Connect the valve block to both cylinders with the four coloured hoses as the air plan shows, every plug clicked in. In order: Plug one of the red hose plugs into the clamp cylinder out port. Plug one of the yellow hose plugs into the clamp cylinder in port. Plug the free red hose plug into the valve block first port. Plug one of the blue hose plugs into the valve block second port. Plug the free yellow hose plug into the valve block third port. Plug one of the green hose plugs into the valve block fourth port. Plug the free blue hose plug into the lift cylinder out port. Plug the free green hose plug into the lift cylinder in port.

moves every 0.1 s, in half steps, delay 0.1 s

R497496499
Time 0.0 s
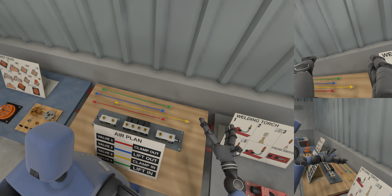C557 R582678322502506600591542496152t500408677i515590678m485590678e570764183

R497492499
R496482500e494492501
R496468500e493478499
R496454500e496464500
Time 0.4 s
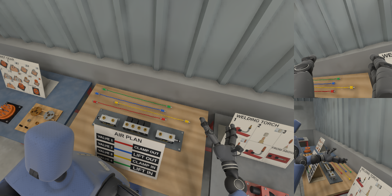C557 R582676322502506600591542496152t500408677i515590678m485590678e570763183

R496444500e502454499
R497444499e502454499
R497450499e497462499
R497456499e494466501
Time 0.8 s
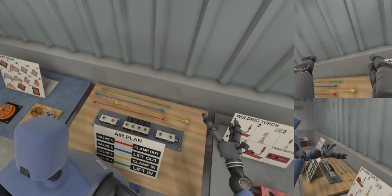C557 R582665322502506600591542496152t500408677i515590678m485590678e571753183

R496458500e491468500
R496456500e493466499
R497454499e493466499
R497454499e494464501
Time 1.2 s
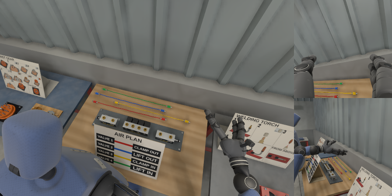C557 R582656322502506600591542496152t500408677i515590678m485590678e571744183

R496454500e493466499
R496462500e488472498
R496476500e485486500
Re489500500
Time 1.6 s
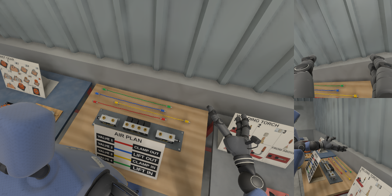C557 R582648322502506600591542496152t500408677i515590678m485590678e570735183

hold
hold
hold
hold
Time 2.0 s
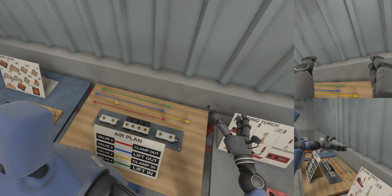C557 R582648323502506600591542496152t500408677i515590678m485590678e570734183

B499499501
B498494503
B495486506
B492479510
R501498493 B490472514
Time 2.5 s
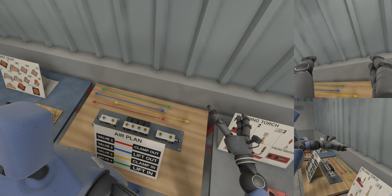C557 R583648322501507600591542496152t500408677i515590678m485590678e572734182

B488466517
B486462519
B484458520
B483456521
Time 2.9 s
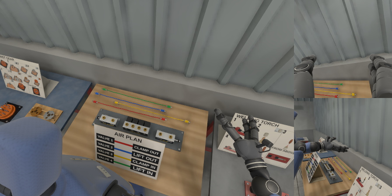C557 R590648319496506600591542501152t500408677i515590678m485590678e584735179

B483455522
B484456521
B485458520
B486462519
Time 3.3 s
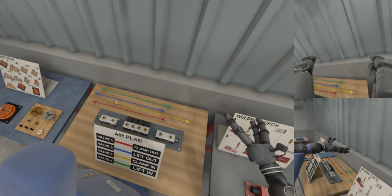C557 R598648315490506599591542506152t500408677i515590678m485590678e602734175

B488467516
B490472513
B493480510
B495488507
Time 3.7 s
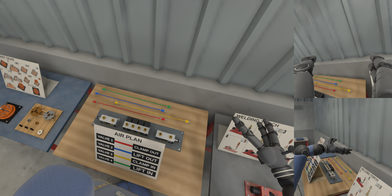C557 R605648312485506599590542511152t500408677i515590678m485590678e616734173

B498495503
hold
hold
hold
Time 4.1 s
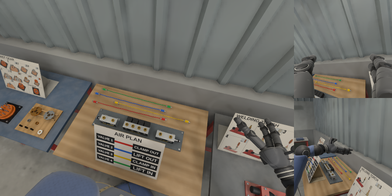C557 R606648312484506598590542512152t500408677i515590678m485590678e619734173

Rt500501500i500498500m500498500
Rt500495497i500497500m500497500
Rt500511504i500480506m500480506
Rt500525509i500480506m500480506
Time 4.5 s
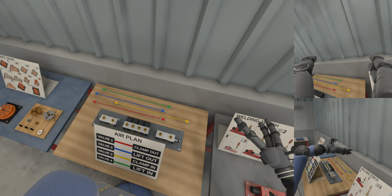C557 R606648312484506598590542512152t500408676i515588678m485588678e619734173

Rt500525509i500480505m500480505
Rt500519505i500479503m500479503
Ri500481502m500479502
Rt500506500i500484501m500479501
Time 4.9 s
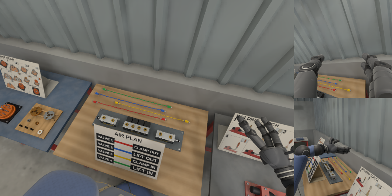C557 R606648312484506598590542512111t500432685i515565684m485565684e619734173

Rt500506500i500488500m500479500
Rt500507500i500492499m500480499
Rt500509500i500493499m500480498
Rt500510499i500494498m500480497
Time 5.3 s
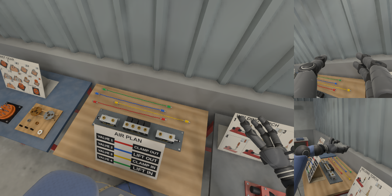C557 R606648312484506598590542512081t500440685i515548685m485540685e619734173

Rt500510498i500494498m500480495
Rt500509498i500495498m500481495
Rt500510497i500495497m500481493
R493496497t500511497i500495498m500482493
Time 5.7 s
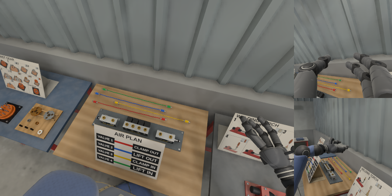C557 R606648312484506598590542512053t500452683i515540683m485516681e619734173

R493494497t500511496i500494497m500482491
Rt500510496i500494497m500483491
Rt500508496m500484490
R496496499m500488491
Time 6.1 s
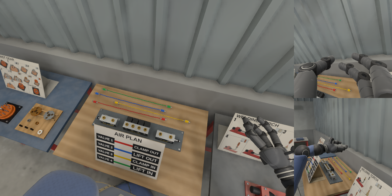C557 R606647312484506599590542512026t500465679i515533679m485494671e619734173

Rm500492493
R490488500m500495494
R473472506m500496494
R454448513497498507500m500496494
